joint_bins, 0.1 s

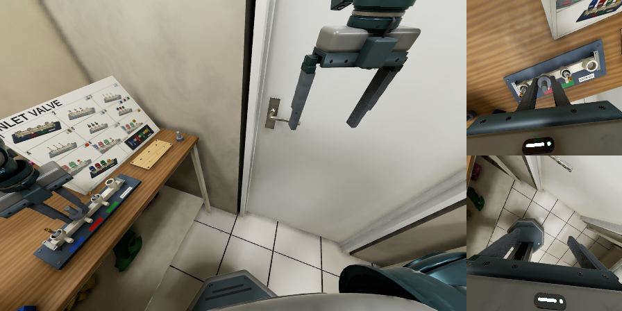R joints -12 137 40 125 -42 79 -121, 391 -267 315, 0 0 -100, -12 -99 0, 128. L joints 108 80 -108 130 -88 88 -83, 417 421 55, 0 0 -100, 73 -68 0, 33. Torso joints 637. Base. Camera 133 -13 514, 69 -12 -72, -18 -98 0

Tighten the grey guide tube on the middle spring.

128 128 128 128 128 128 128 255 128 128 128 128 127 128 94 46 128 128 128 128
